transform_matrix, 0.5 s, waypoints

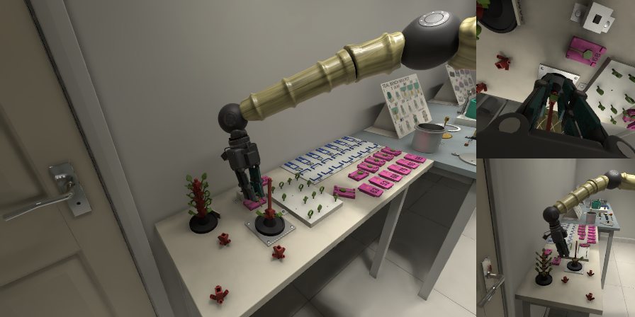R 833 115 96, -34 1 -94, -5 -100 0, 19. Camera 400 473 506, 72 -52 -46, -61 -79 -7
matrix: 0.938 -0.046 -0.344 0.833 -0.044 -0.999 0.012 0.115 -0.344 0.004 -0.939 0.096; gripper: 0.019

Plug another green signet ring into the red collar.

matrix: 0.941 -0.046 -0.336 0.830 -0.044 -0.999 0.015 0.111 -0.337 0.000 -0.942 0.096; gripper: 0.000
